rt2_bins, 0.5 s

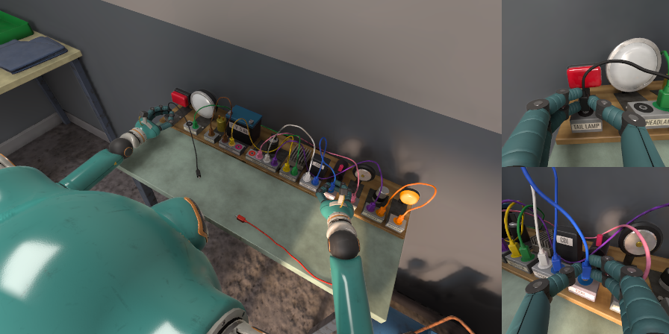R 571 -228 64, 90 34 -29, 38 -92 9, 6, tips 0 -11 144, 12 11 146, -12 13 146. L 570 434 61, 100 2 -3, 1 -99 -15, 7, tips 0 11 144, 12 -12 146, -12 -13 146. Base. Camera 12 -221 729, 57 29 -77, 50 -86 5

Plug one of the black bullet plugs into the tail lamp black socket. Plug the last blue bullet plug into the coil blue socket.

0 129 129 118 125 139 128 255 128 130 127 128 125 127 128 126 127 129 128 118 129 139 128 255 128 126 126 128 130 127 128 130 127 128 128 128
